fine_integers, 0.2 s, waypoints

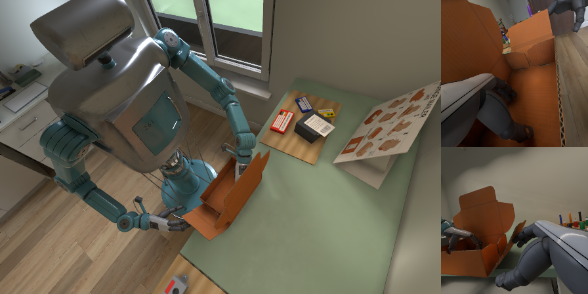R 317 -230 826, 43 78 -46, 89 -27 37, 72, tips 15 3 124, 21 90 126, 4 91 125. L 447 -9 778, -18 -14 -97, -51 86 -3, 65, tips 16 -5 124, 21 -87 126, 5 -84 124. Base. Camera 655 -280 1638, -36 41 -84, 87 47 -15
31668,-22953,82551,-17869,-16584,-14157,7243,1513,324,12415,2062,9037,12555,401,9099,12517,44739,-890,77779,7766,-28253,1266,6516,1640,-544,12383,2108,-8718,12562,507,-8402,12379,0,0,0

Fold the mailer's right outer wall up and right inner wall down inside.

32200,-22053,84244,-17267,-18787,-13575,7294,1522,329,12414,2100,9075,12549,398,9102,12509,44406,-617,76422,7741,-28239,1355,6624,1516,-618,12420,2104,-8715,12560,449,-8755,12481,0,1,0
